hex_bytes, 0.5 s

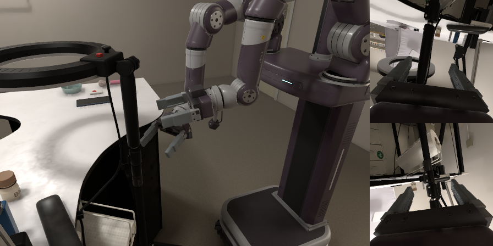R -87 447 687, -53 40 -75, 82 1 -58, 94. L -53 293 616, -96 20 -19, 20 1 -98, 94. Camera 1241, 0 47 88, 100 -1 0

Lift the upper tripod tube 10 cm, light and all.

90781999D60377075200086975993485F5CB829000
